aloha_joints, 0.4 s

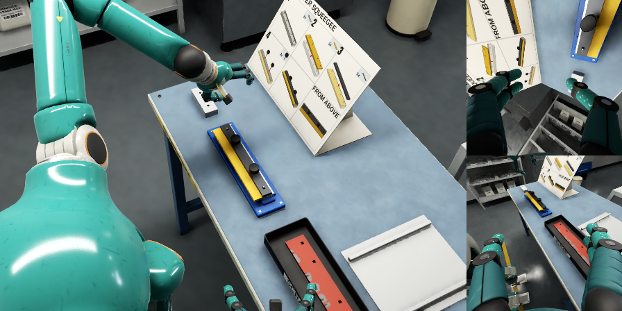R joints 30 32 -3 143 76 -82 80, 335 -46 242, 24 86 -45, 96 -26 2, 126, tips 0 -75 146, 12 74 147, -12 74 147. L joints 37 123 -46 128 -121 48 -116, 398 536 195, 49 39 -78, -83 -6 -56, 70, tips 0 44 145, 12 -43 147, -12 -43 147. Torso joints 472. Base. Camera 178 -421 1120, 14 62 -77, 98 -22 1
[0.640, 2.148, -0.809, 2.234, -2.112, 0.846, -2.024, 0.55, 0.000, 0.044, 0.145, 0.012, -0.043, 0.147, -0.012, -0.043, 0.147, 0.519, 0.551, -0.053, 2.498, 1.333, -1.430, 1.396, 1.00, 0.000, -0.075, 0.146, 0.012, 0.074, 0.147, -0.012, 0.074, 0.147, 0.472, 0.000, 0.000, 0.000]

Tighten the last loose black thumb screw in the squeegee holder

[0.646, 2.195, -0.905, 2.288, -2.452, 0.816, -1.764, 0.56, 0.000, 0.044, 0.145, 0.012, -0.043, 0.146, -0.012, -0.044, 0.146, 0.519, 0.551, -0.053, 2.498, 1.333, -1.430, 1.396, 1.00, 0.000, -0.075, 0.146, 0.012, 0.074, 0.147, -0.012, 0.074, 0.147, 0.472, 0.000, 0.000, 0.000]
